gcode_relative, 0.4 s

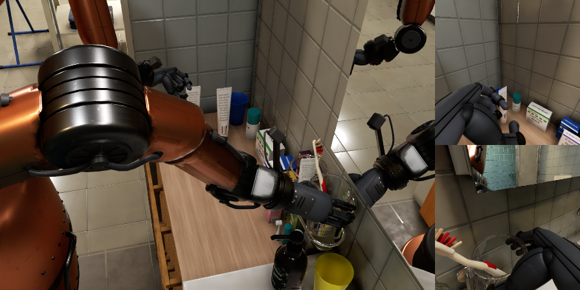R 679 -123 303, 64 47 -61, 58 -81 -1, 79, tips 12 -7 104, 18 83 105, 3 85 105, -11 83 102. L 498 269 300, 68 -31 -66, -42 -91 0, 12, tips 14 -22 90, 15 -57 92, 5 -36 63, -8 -34 55. Camera 355 -568 860, 19 74 -65, 97 -24 1

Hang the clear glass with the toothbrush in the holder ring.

T1 G91 G1 X15.4 Y5.2 Z-13.4 A0.0 B0.0 C0.0 S64.0
T2 G91 G1 X0.0 Y0.0 Z0.0 A0.0 B0.0 C0.0 S12.1
